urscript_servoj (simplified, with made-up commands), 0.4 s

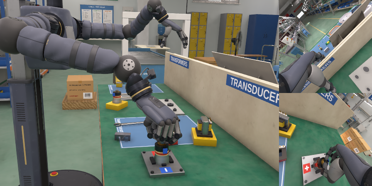R joints 66 84 -80 87 62 -47 47, 519 -595 62, 0 1 -100, 86 -51 -1, 2, tips 18 35 106, 19 58 108, 7 45 62, -10 41 57, -22 41 51. L joints 86 25 -62 92 53 -97 55, 616 89 284, 0 0 -100, -100 0 0, 96, tips 15 12 123, 21 -106 124, 4 -106 125, -13 -107 122, -28 -104 102. Torso joints 655. Base. Camera 464 -1218 358, -1 97 -24, 100 2 2
right: servoj([1.1466, 1.4620, -1.4004, 1.5109, 1.0750, -0.8165, 0.8203])
right: rq_move(250)
right: set_thumb([0.018, 0.035, 0.106])
right: set_index([0.019, 0.058, 0.108])
right: set_middle([0.007, 0.045, 0.062])
right: set_ring([-0.010, 0.041, 0.057])
right: set_little([-0.022, 0.041, 0.051])
left: servoj([1.5014, 0.4360, -1.0880, 1.6004, 0.9336, -1.6952, 0.9640])
left: rq_move(0)
left: set_thumb([0.015, 0.012, 0.123])
left: set_index([0.021, -0.106, 0.124])
left: set_middle([0.004, -0.106, 0.125])
left: set_ring([-0.013, -0.107, 0.122])
left: set_little([-0.028, -0.104, 0.102])
set_torso([0.655])
set_base([0.000, 0.000, 0.0000])

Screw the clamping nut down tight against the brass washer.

right: servoj([1.1553, 1.2843, -1.3415, 1.4720, 0.8194, -1.3799, 1.6188])
right: rq_move(255)
right: set_thumb([0.018, 0.041, 0.103])
right: set_index([0.020, 0.050, 0.104])
right: set_ring([-0.010, 0.042, 0.056])
right: set_little([-0.022, 0.042, 0.051])
left: servoj([1.5016, 0.4346, -1.0885, 1.5985, 0.9333, -1.6947, 0.9636])
set_base([0.000, 0.000, 0.0002])
